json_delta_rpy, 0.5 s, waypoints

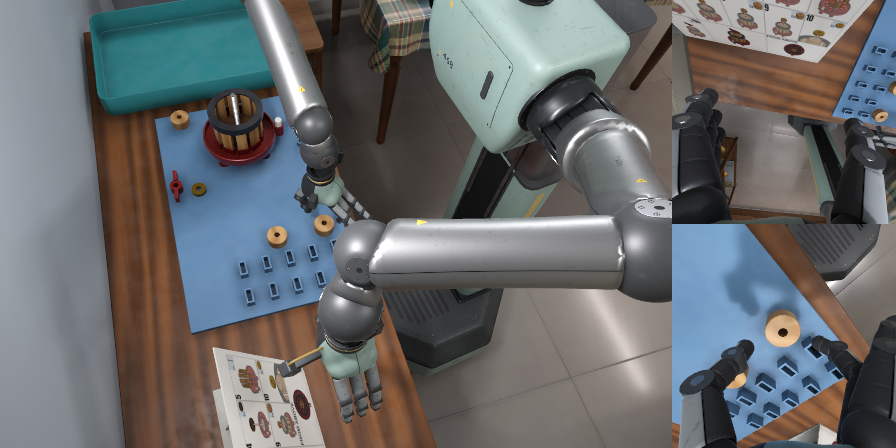R 383 -39 80, -5 5 -100, -70 71 7, 62, tips 0 -42 145, 23 98 133, 0 37 146, -23 100 131. L 532 360 346, 0 0 -100, 0 -100 0, 126, tips 0 76 145, 23 -74 147, 0 -74 147, -23 -74 147. Base. Camera 664 555 1183, -23 -44 -87, -91 40 4

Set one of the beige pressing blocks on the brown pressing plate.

{"right": {"position": {"x": -1.0, "y": 4.4, "z": -8.0}, "rotation": {"roll": 0.2, "pitch": -0.2, "yaw": 0.7}, "grip": 0.48, "thumb": {"thumb_x": 0.0, "thumb_y": 2.0, "thumb_z": 0.0}, "index": {"index_x": 0.0, "index_y": 4.6, "index_z": -3.6}, "middle": {"middle_x": 0.0, "middle_y": 1.0, "middle_z": 0.0}, "ring": {"ring_x": 0.0, "ring_y": 2.7, "ring_z": -2.9}}, "left": {"position": {"x": 0.0, "y": -0.8, "z": 0.2}, "rotation": {"roll": 0.1, "pitch": 0.0, "yaw": 0.0}}}
